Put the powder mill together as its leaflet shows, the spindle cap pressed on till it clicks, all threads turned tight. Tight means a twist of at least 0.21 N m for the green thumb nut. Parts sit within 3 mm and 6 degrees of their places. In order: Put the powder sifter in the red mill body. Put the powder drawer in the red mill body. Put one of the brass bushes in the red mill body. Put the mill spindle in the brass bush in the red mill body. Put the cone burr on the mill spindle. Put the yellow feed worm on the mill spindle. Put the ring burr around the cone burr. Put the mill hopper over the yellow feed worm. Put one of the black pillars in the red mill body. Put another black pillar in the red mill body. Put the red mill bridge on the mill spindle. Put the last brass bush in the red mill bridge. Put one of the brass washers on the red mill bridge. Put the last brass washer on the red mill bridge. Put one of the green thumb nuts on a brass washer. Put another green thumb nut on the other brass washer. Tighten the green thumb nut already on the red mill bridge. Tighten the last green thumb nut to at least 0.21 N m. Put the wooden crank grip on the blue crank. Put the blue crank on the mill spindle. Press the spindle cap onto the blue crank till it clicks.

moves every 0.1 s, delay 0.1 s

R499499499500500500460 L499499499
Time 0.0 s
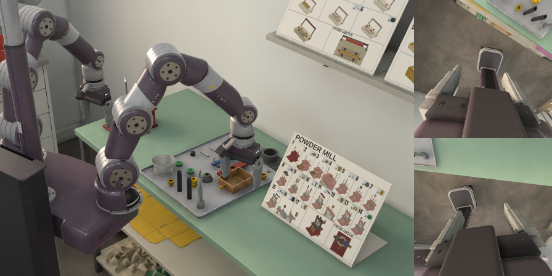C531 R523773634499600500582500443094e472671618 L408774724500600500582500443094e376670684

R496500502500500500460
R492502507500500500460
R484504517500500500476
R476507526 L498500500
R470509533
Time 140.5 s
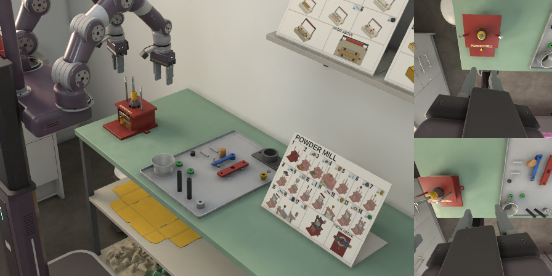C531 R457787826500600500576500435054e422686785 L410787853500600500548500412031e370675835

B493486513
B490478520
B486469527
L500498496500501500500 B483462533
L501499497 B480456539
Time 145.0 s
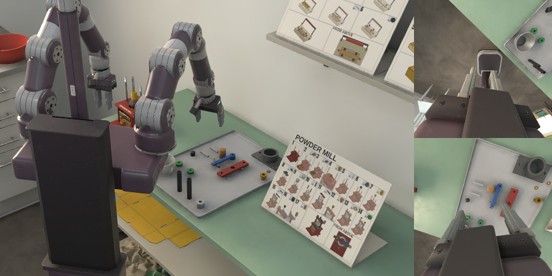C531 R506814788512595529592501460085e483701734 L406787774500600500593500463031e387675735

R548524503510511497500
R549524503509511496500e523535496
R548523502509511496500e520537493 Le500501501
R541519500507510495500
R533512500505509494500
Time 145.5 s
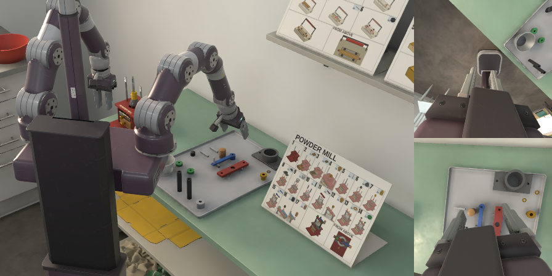C531 R533827791525588541581504441085e497720733 L406787774500600500593500463031e387675734

R528515498503508493500
R531515498503508493500
R537518500505510493500
R541520501506511493500
R539518500506510494500
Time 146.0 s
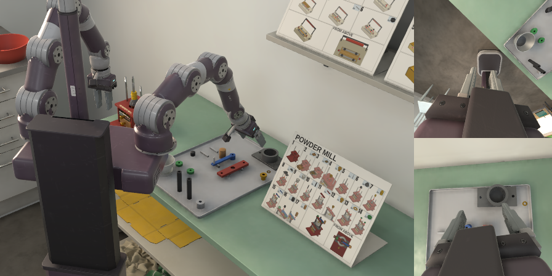C531 R552837791542581541570500428085e505733735 L406787774500600500593500463031e387675734

R531514500505508495500
R520509500503505496500
R511504501502503497500
R504500501
hold
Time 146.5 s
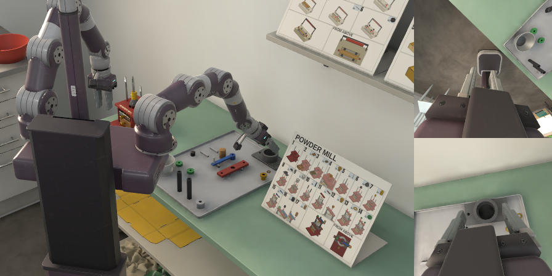C531 R562842791549577541563500423085e507742734 L406787774500600500593500463031e387675734

R500498499
hold
R499499499
hold
R499501498
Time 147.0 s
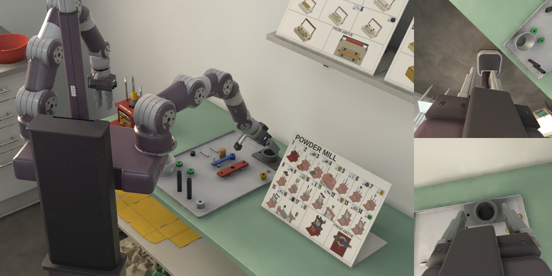C531 R562842791550577541563500423085e507743734 L406787774500600500593500463031e387675735

R500506497
R500514497500501500500
R500521497
R499523498
R499519498
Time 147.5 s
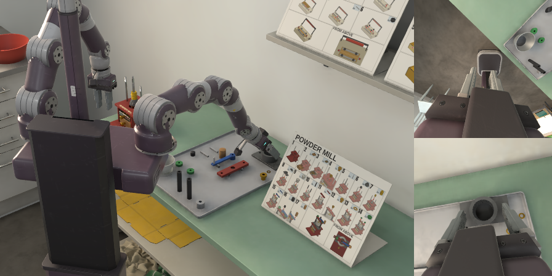C531 R563851791550577540563500422085e507752733 L406787774500600500593500463031e387675735

R498512499
R498504499
hold
hold
hold
R499498499500500500460
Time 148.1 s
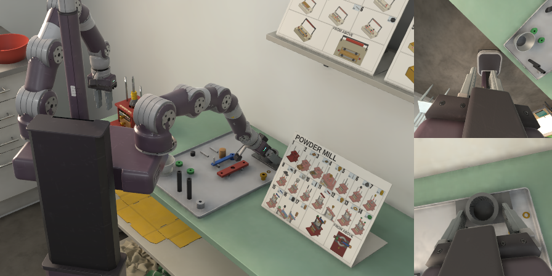C531 R563854791550577540563500422085e507756733 L406787774500600500593500463031e387675735

R499498499500500500460
R498499498500500500460
R498499498500500500490
R498499498500500500490
R498493498500500500490
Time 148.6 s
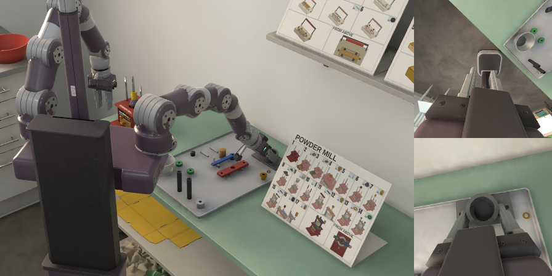C531 R563854791550577540563500422068e507756733 L406787774500600500593500463031e387675735

R498485498 L499500499500500500495
R493470498 L501503499500500499500
R484458497501498499500 L504508499500500498500
R473451496501496498500 L511517499499500496500
R465452494501496499500 L518526500498500495500
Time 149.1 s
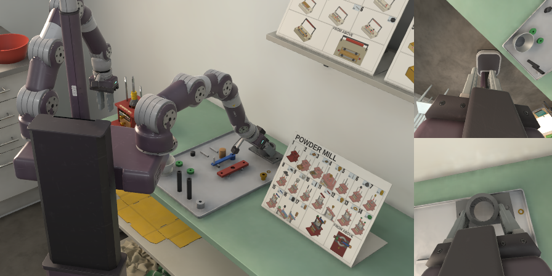C531 R556841789548577541565500424068e505738735 L409792774503600499593497464026e388678737

R461454494501496499500 L524534501498500493500
R461456494501495499500 L528539501498500492500
R462455495501495499500 L530540502498500491500
R462456495501495500500 L530540501498500491500
R461456494501495500500 L530540501498499491500
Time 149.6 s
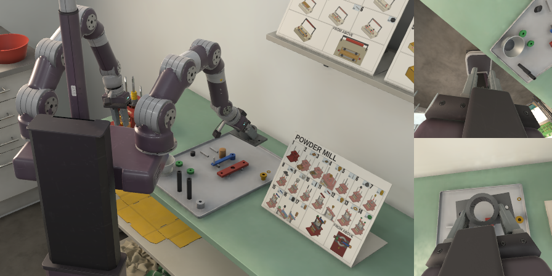C531 R536819786545577545571500430068e495711734 L424812775515599493592484464026e397695748

R460455493500495499500 L530540501498499491500
R460455494501495499500 L529539502498500491500
R460455495501495499500 L529538502498500491500
R460456495501495499500 L526533502499500492500
R461456495501495499500 L521527501499500493500
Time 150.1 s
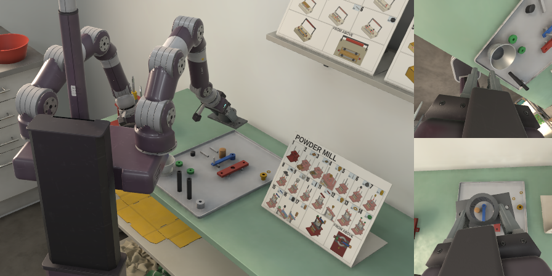C531 R517800782541577548576500436068e483694728 L438831776527596488589471466026e404713753

R465461495501496500500 L515518500500500494500
R470466495501496500500 L509511500500499496500
R478473497 L504505500
R485481498502498499500 L501502499
R491488500
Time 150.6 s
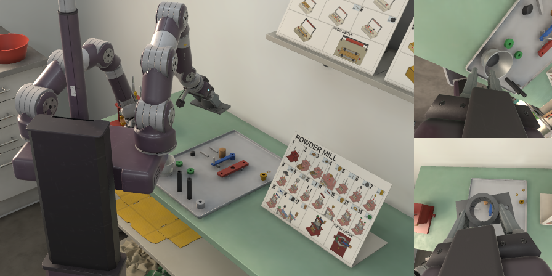C531 R501784780538577551581500441068e471678718 L444839776533594487587465467026e406724755

L500499500
hold
hold
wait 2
R498496498
R498495499 L498499498
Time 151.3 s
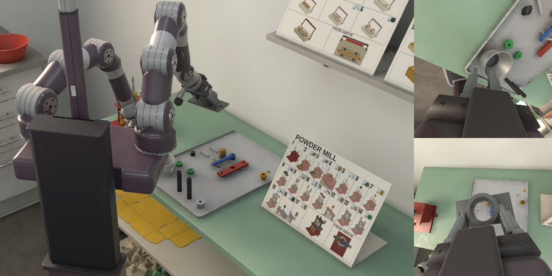C531 R501783780537577552581500441068e470677718 L445839776533593488587465467026e406724755

hold
R498496499
hold
hold
L503504499
L507511500
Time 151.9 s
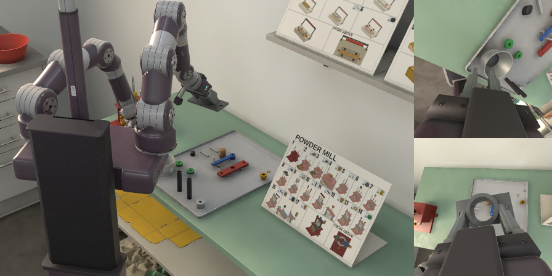C531 R500783780537577552581500441068e470677717 L445839776533593488587465467026e406724755

L510519499500501500500
L511522497
L508520496
L504513497
L501507498
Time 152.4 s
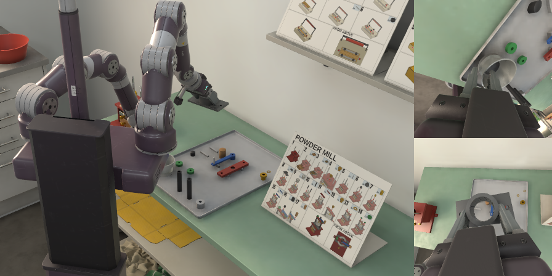C531 R501783780537577552581500441068e470677717 L450850776533594487587465466026e410736754

L500501498500500499474
L499499499
hold
hold
L499498499
L499492499
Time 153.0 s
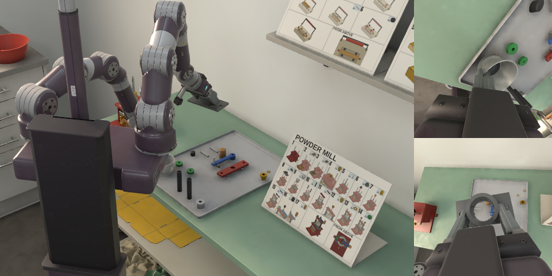C531 R500783780537577552581500441068e470677718 L450850775533593487587464466004e410737754

L498484499501499500500
L491474500500496500500
L483465502500492500500
L472462504500486500500
L464463505499481500500
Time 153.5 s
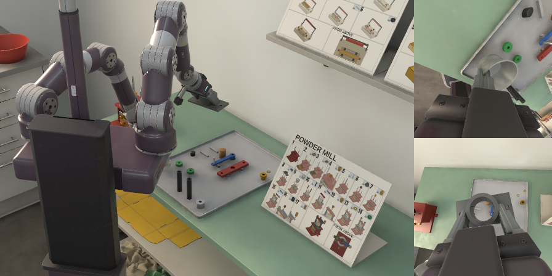C531 R501783780537577552581500441068e470677717 L447841776534593490589464471004e407726754

L460463507499479500500
L459463507500479500500
L459464506500479500500
L459464506499479500500
L459465506499479501500
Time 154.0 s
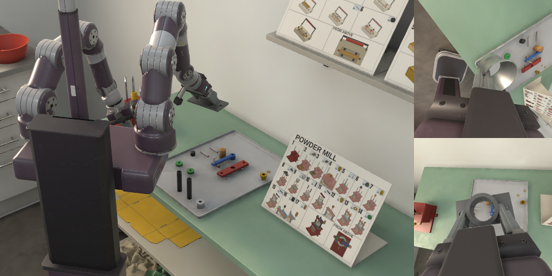C531 R500783780537577552581500441068e470677718 L427821781536593503593463505004e393705752

L459464507500479501500
L459464507500479500500
L459464506499479500500
L458464507499478500500
L459464507500478500500
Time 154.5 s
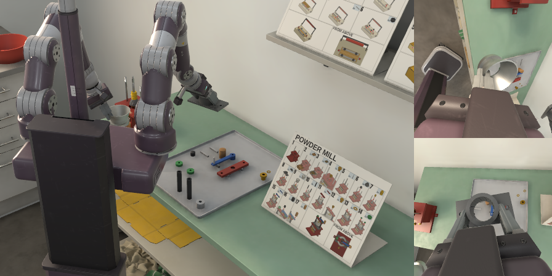C531 R500783780538577552581500441068e470677718 L404800786532593517582464543004e376684743

L459464507500479500500
L460465506500480501500
L464470505500482501500
R499497498 L470475505500484500500
L479482503500489500500
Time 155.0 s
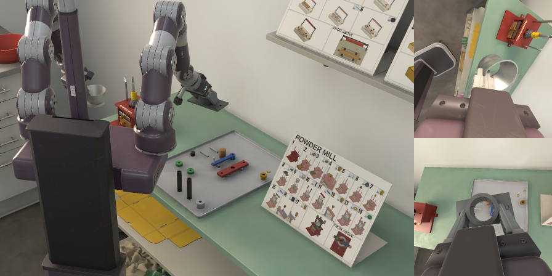C531 R500782780538577552581500441068e470677718 L386784790525593527564464568004e369673735

L486488501500493501500
L493494500
L497497500500498500500
hold
hold
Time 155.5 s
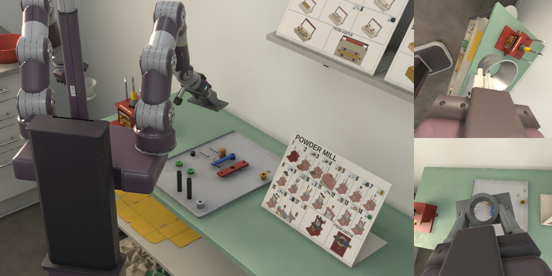C531 R500783780538577552581500441068e470677718 L379779791521593529555464575004e366670732

L500499498
hold
L500499498
L501499498
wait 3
B501502499
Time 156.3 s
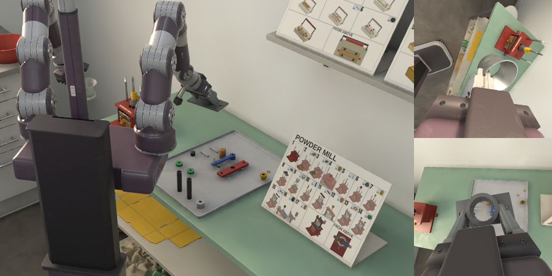C531 R500783780538577552581500441068e470677718 L380779791521593529555464575004e366670732

B504509496
B509518492
B514527487
B518536483
B522544480
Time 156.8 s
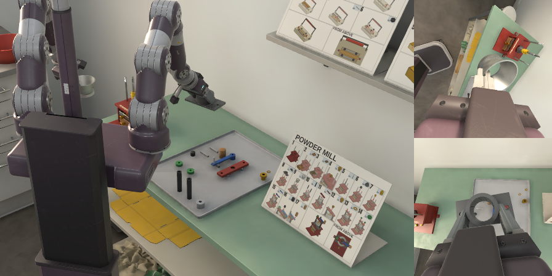C531 R495783784539577551579500438068e462677723 L375779799522593528558464573004e359670741

B525551477
B528556474
B530558473
B531560472
B532562471
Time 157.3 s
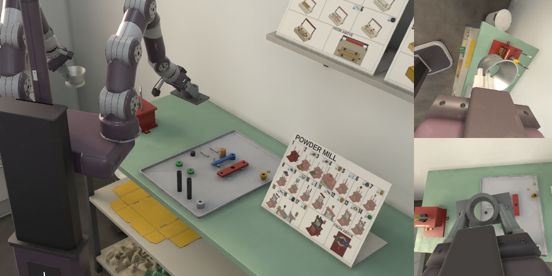C531 R481782795544577547573500432068e447677735 L363779821524593526564464568004e345670760

B531560472
B530558474
B527553476
B524548478
B520540481
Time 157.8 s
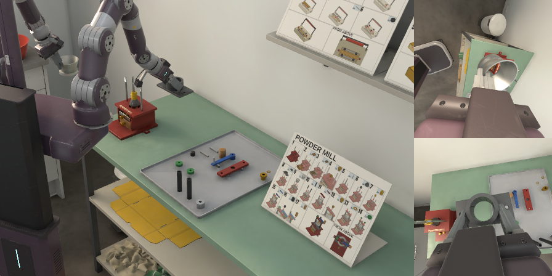C531 R467782810548577542566500425068e426677754 L352779847527593524570464562004e328670789

B517533485
B512524489
B507514493
hold
hold
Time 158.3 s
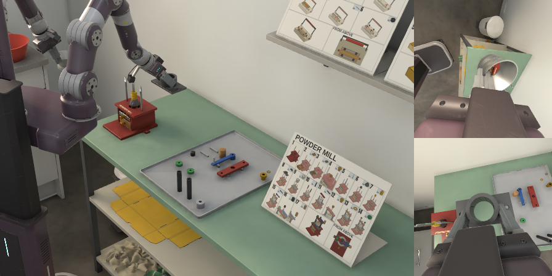C531 R461782817550577540563500422068e417677763 L348779859528593522573464559004e320670804

hold
hold
hold
hold
hold
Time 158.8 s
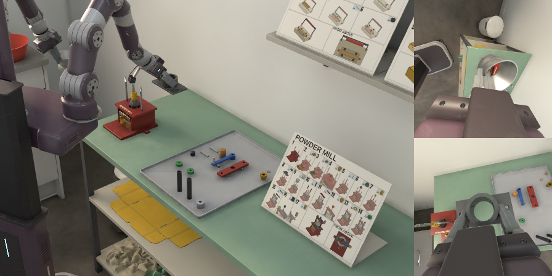C531 R462783816550577540563500422068e417677764 L349779858528593523573464559004e320670804

hold
hold
R495498502
R490500509
R482502519500500500500
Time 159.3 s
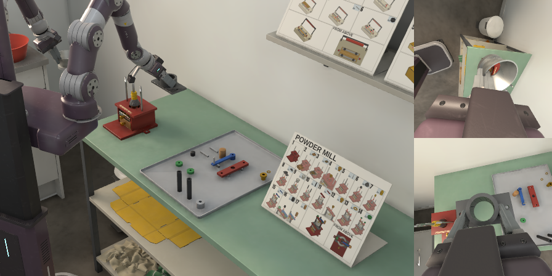C531 R461783817550577540563500422068e417677764 L349779858528593523573464559004e320670804

R475502526
R469503532
R466503535
R465504536
R465504536
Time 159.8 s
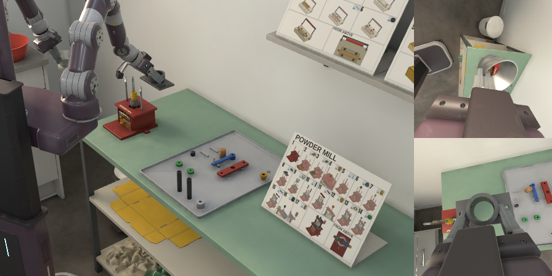C531 R447786833550577539562500422068e409681774 L349779858528593523573464559004e320670804

R466504537
R466503537
R467503536
R468503534
R472502529
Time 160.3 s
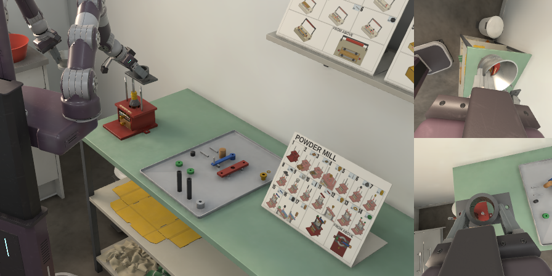C531 R428791855550577539562499422068e397693788 L349779858528593523573464559004e320670804

R477501524
R485499516
R491498509
R496496503
R499497500501500500500
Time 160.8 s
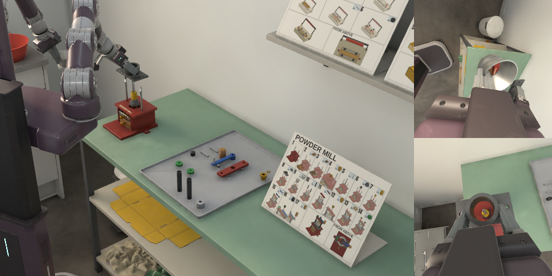C531 R420792864550577540563500422068e392698791 L348779858528593523573464559004e320670804

hold
hold
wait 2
R502496497
R503496497
hold
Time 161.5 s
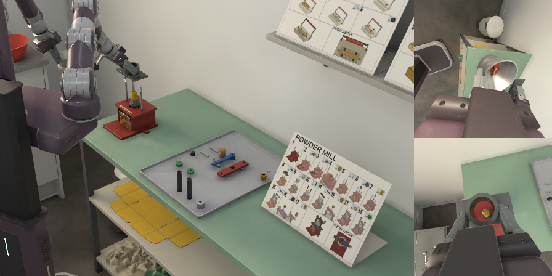C531 R421792864549577540563500422068e393698791 L348779858528593523573464559004e320670804

hold
hold
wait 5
R500502499
R500507500
R500512499
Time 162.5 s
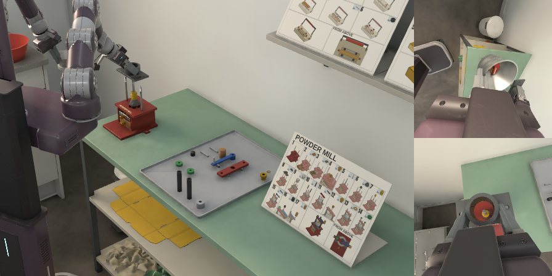C531 R421794864549577540563500422068e393700792 L348779858528593523573464559004e320670804

R499513499
R499512498
R499506498
hold
hold
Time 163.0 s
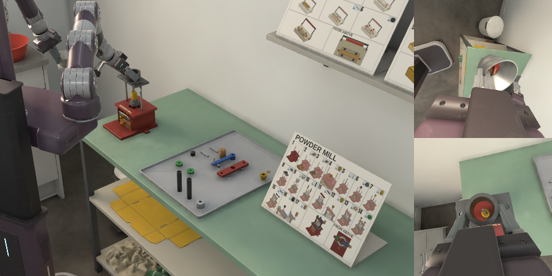C531 R421801865549577540563500422068e393704794 L348779858528593523573464559004e320670804

hold
R500498498
R500501498
R500503498
R500502498
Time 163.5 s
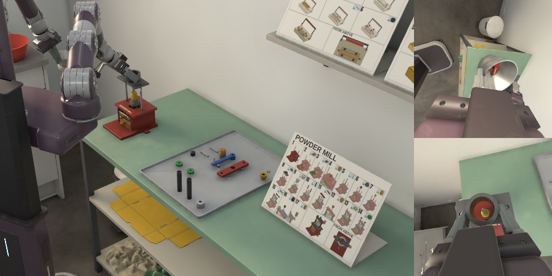C531 R421802865549577540563500422068e393705795 L348779858528593523573464559004e320670804

R500501498
R500501498
R500501498
hold
hold
